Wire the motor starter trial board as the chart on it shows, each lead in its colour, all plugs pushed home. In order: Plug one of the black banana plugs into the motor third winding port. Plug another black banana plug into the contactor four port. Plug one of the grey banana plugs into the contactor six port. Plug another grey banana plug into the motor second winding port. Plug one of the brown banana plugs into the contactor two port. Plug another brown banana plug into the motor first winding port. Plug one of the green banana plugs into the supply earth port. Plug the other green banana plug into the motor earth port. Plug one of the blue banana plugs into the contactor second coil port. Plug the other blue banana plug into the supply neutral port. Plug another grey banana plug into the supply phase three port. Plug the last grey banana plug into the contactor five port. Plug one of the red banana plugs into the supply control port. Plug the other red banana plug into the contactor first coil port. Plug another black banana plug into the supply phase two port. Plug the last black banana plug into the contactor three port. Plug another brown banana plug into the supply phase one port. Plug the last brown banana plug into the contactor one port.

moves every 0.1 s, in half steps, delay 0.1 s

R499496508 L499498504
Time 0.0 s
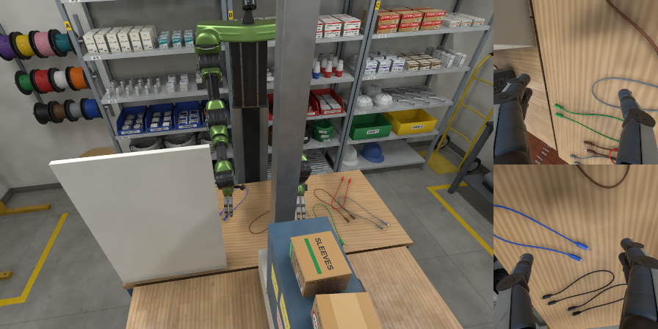C539 R469751483500600500500500400126t500425646i512574647m488574647e456665546 L553751467500588452500548588126t500575645i512426647m488426647e553692565

E490496
E467487
L500498502 E443477
E432472
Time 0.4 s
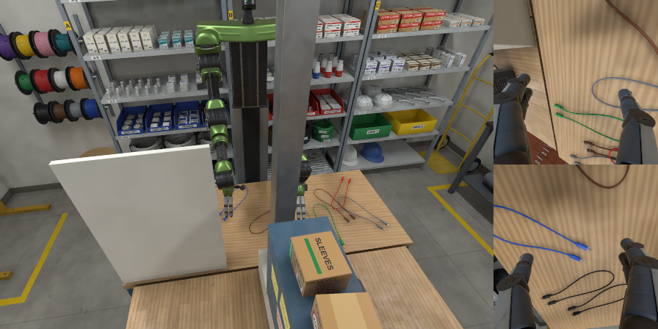C539 R469751483500600500500500400126t500425646i512574647m488574647e456664545 L553751467500588452500548588126t500575645i512426647m488426647e553692565

E445477
hold
hold
hold
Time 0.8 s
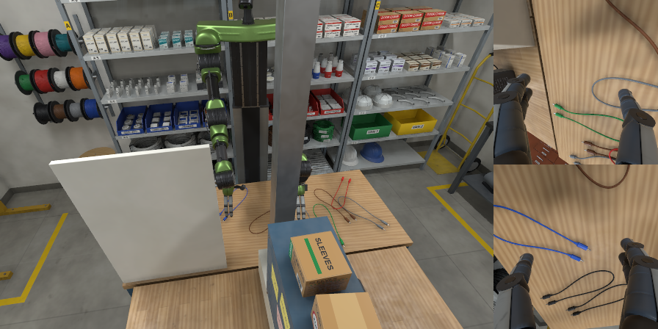C539 R469751483500600500500500400126t500425646i512574647m488574647e456664545 L553751467500588452500548588126t500575645i512426647m488426647e553692565

hold
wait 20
R495496507498500498500t500501500i500499500m500499500 L503498504t500499500i500501500m500501500
R488500498493498497500t500509500i500491500m500491500 L515498506496506501500t500491500i500509500m500509500
R473508484485494492500t500512500i500488500m500488500 L536500510492512499500t500488500i500512500m500512500
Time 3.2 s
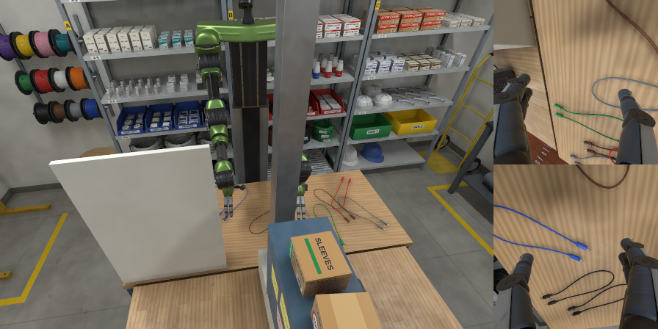C539 R469751483500600500500500400126t500425646i512574647m488574647e456665546 L553751467500588452500548588126t500575645i512426647m488426647e553692565

R447520464473488486500t500511500i500489500m500489500 L568502519486524498500t500489500i500511500m500511500
R423532450463482482500t500510499i500490499m500490499 L596502531481534495500t500489500i500511500m500511500
R397534442452476482500t500511500i500489500m500489500 L617502547479540493500t500489500i500511500m500511500
R381530443446472483500t500511500i500489500m500489500 L624500560478544489500t500489500i500511500m500511500
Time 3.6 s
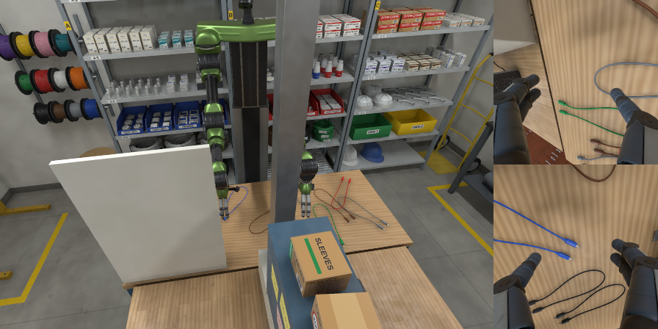C539 R462755477507599488506488401103t500439646i512559647m488559647e450672549 L563751469495584447510553584104t500561646i512440647m488440647e557696571

R368522451443466489500t500512500i500488500m500488500 L622498575481546485500t500489500i500511500m500511500
R360514465444464495500t500511497i500489496m500489496 L617494584483546481500t500489497i500511496m500511496
R358506485450462502500t500511492i500489491m500489491 L609494595488544478500t500489493i500511492m500511492
R358502510455462508500t500513485i500487485m500487485 L602492603490542475500t500488487i500513486m500513486
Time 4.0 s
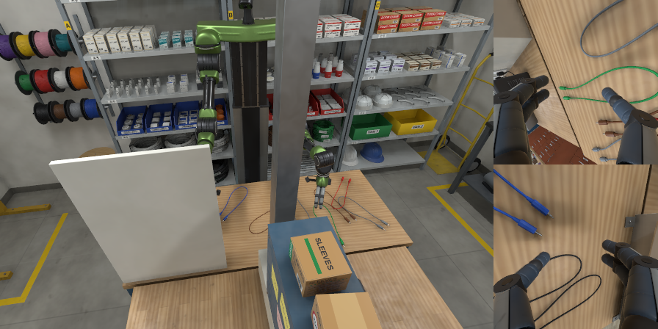C539 R441759467520590461521457412074t500454645i512545646m488545646e439685559 L583751480485579440535561571076t500547645i512454646m488454646e564704585

R362498535464462512500t500512487i500489488m500489488 L595492610494540475500t500488486i500512487m500512487
R370498558470462515500t500511491i500489492m500489492 L588492615498538474500t500489491i500511492m500511492
R377494577479464518500t500510496i500490497m500490497 L581490620501536471500t500489496i500510497m500510497
R383494591483466521500t500510499i500489499m500489499 L575488623503536471500t500491498i500511499m500511499
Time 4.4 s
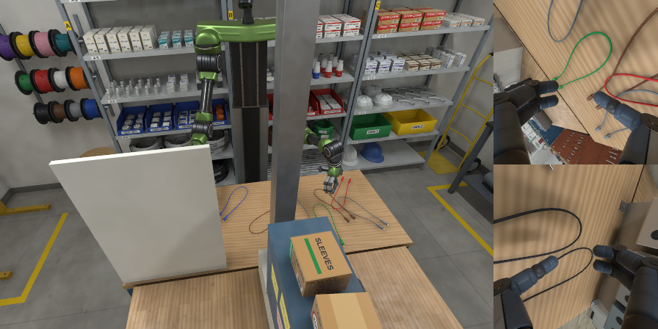C539 R418759470526581447541441431044t500469631i512530631m488530631e430696572 L600750497481578440559557557044t500532631i512470631m488470631e566710599

R391492599488466522500t500505500i500495500m500495500 L568488627507534470500t500494499i500506499m500506499
R398490608492468524500t500505500i500495500m500495500 L562488628509534470500t500494500i500505500m500505500
R407488613494470525500t500503499i500498499m500498499 L556486630511532470500t500497499i500502499m500502499
R412486618496472527500t500508496i500494498m500494498 L552484631515530471500t500491495i500507497m500507497
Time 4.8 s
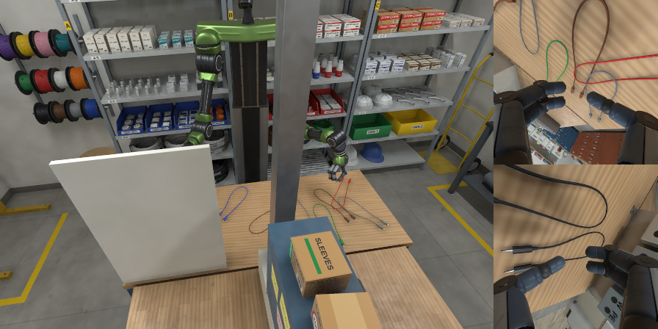C539 R399758486528579446561442446026t500477629i512521631m488521631e426705588 L612748518483583446578544544026t500523629i512479631m488479631e563714612

R421484623498472527500t500503499i500498499m500498499 L547480634517528471500t500497498i500502499m500502499
R428482626503472528500t500506497i500495498m500495498 L543480635519526470500t500493497i500505498m500505498
R434478629505474528500t500497502i500502501m500502501 L537476636522526472500t500503503i500498502m500498502
R441476632507476529500 L533474636526524471500
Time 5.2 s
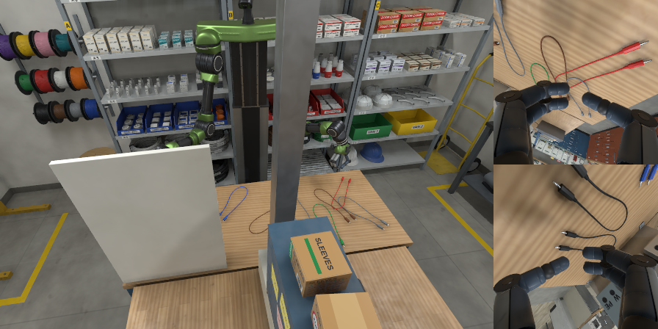C539 R385756506524583449577452459016t500483627i512517629m488517629e428711602 L621745541489589456591527533016t500516627i512484629m488484629e558716623

R447474635509478529500 L526472631526522473500
R454472636511478529500i500501501m500501501 L521472624526520475500
R458468637513480528500t500500501 L515476601523516480500
R464466636517480528500 L511482575518510487500
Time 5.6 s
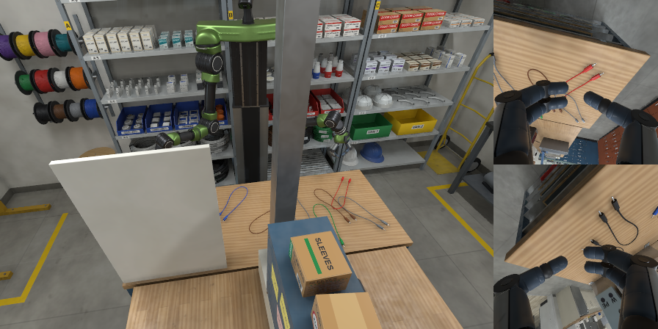C539 R375751529516588456589468468021t500480629i512519630m488519630e433715616 L626741563499595470597508522020t500519629i512482631m488482631e550716631

R470462637519482527500 L505490544511506492500
R476460636520482525500 L503494520
R484458633520484525500
R489458626520486523500
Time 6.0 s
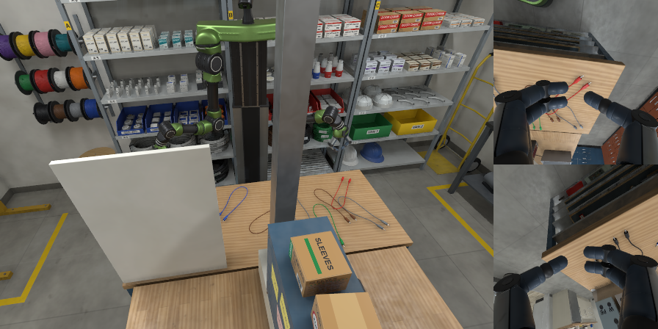C539 R370746552507594466596485477021t500480630i512519631m488519631e440716626 L628739573504597478598500517021t500520629i512482631m488482631e547716634

R493464601517490519500
R496474574514494514500
R499486543
R499494520
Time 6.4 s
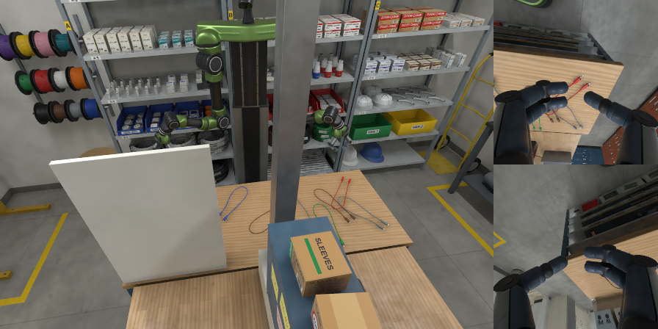C539 R368739570497597476598498482021t500480630i512519631m488519631e448716633 L628739573504597478598500517021t500520629i512482631m488482631e547716634

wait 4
R500498502
R501498504 L501500504
hold
hold
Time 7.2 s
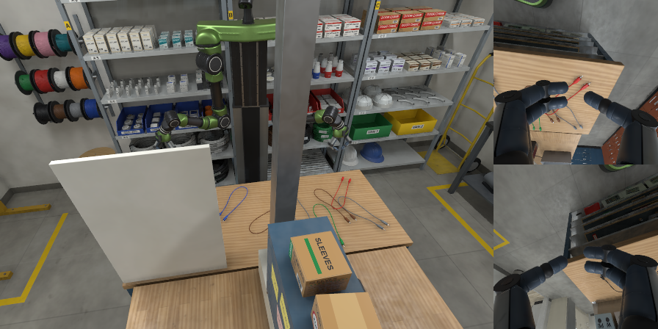C539 R368739573496597478598500483021t500480630i512519631m488519631e449716634 L628739573504597478598500517021t500520629i512482631m488482631e547716634

hold
R511494494491504495500
R527486481480510491500 L500498502
R555474462464520482500
R576462447453528473500
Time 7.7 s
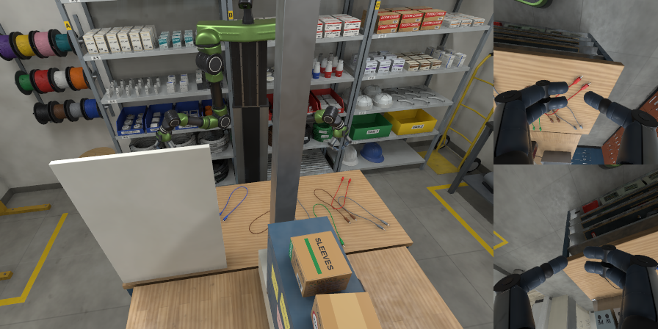C539 R369738572498596474598497481021t500480630i512519631m488519631e449716634 L628739573504597478598500517021t500520629i512482631m488482631e547716634

R594454434445536465500
R603450426442540457500
R608450421445542450500
R610450421449544448500
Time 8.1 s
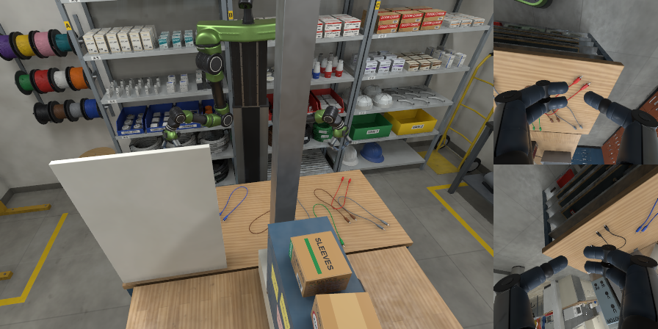C539 R384731560506584447590473467021t500480630i512519631m488519631e453715639 L628739573504597478598500517021t500520629i512482631m488482631e547716634

R610450421456546444500
R608450421462546443500
R606450421468546442500
R604450422474546441500
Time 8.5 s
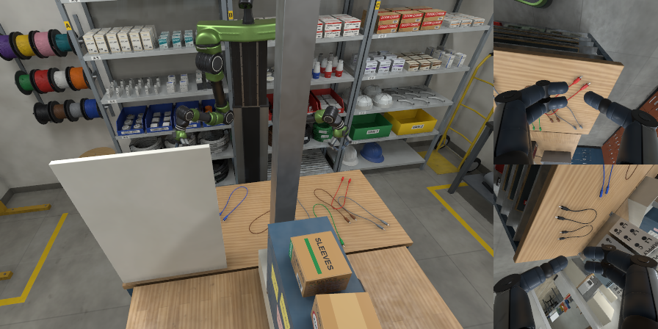C539 R403722546511564424566439457021t500480630i512519631m488519631e453714644 L628739573504597478598500517021t500520629i512482631m488482631e547716634

R605450424480546441500
R605452424482544442500
R605454424482544442500
R605456426480542441500
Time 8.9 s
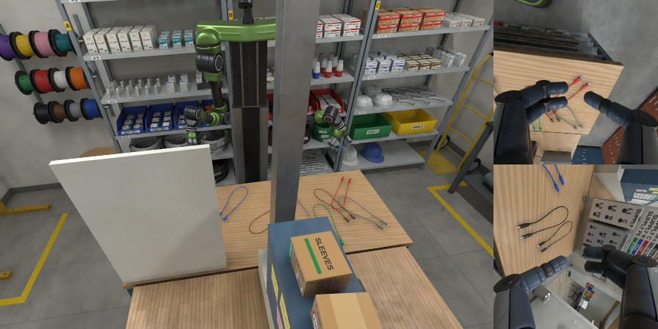C539 R418715534507551414535418454021t500480630i512519631m488519631e447715642 L628739573504597478598500517021t500520629i512482631m488482631e547716634

R605466438484544438500
R604480454489544435500
R604502477505546432500
R603522495519546430500
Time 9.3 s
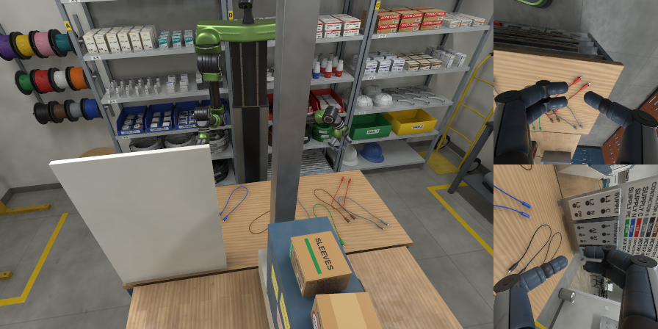C539 R437708521498540409488409460021t500480630i512519631m488519631e443716637 L628739573504598478598500517021t500520629i512482631m488482631e547716634

R603536509531546432500
R604542515542544436500
R607546519551544441500
R609548518557546444500
